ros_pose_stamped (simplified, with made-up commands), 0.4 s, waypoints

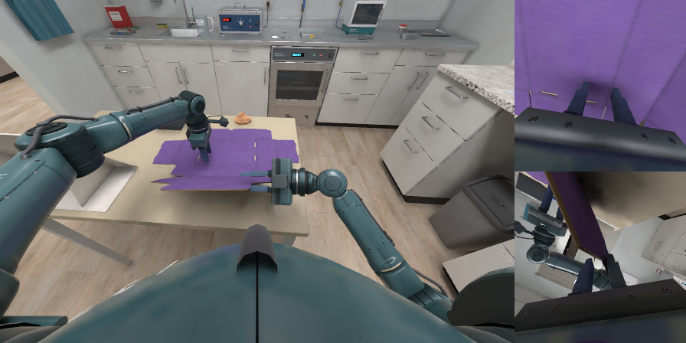R 394 30 932, 18 96 -20, -78 2 -63, 24. L 600 192 834, 2 0 -100, -100 -1 -2, 38. Base. Head 0 49. Camera 108 0 1295, 66 0 -75, 0 -100 0
right_pose: {position: {x: 0.3943, y: 0.0300, z: 0.9321}, orientation: {x: -0.669, y: 0.392, z: 0.212, w: 0.595}}
right_gripper: {position: 0.0235}
left_pose: {position: {x: 0.5996, y: 0.1922, z: 0.8343}, orientation: {x: -0.712, y: 0.702, z: -0.005, w: 0.006}}
left_gripper: {position: 0.0383}
base: {forward: 0.0000, left: 0.0000, turn_left: 0.000}
head: {pan: 0.000, tilt: 0.849}

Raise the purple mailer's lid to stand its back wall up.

right_pose: {position: {x: 0.3943, y: 0.0300, z: 0.9321}, orientation: {x: -0.669, y: 0.392, z: 0.211, w: 0.595}}
right_gripper: {position: 0.0000}
left_pose: {position: {x: 0.5996, y: 0.1922, z: 0.8342}, orientation: {x: -0.712, y: 0.702, z: -0.005, w: 0.006}}
base: {forward: 0.0000, left: -0.0001, turn_left: 0.000}
head: {pan: 0.002, tilt: 0.848}
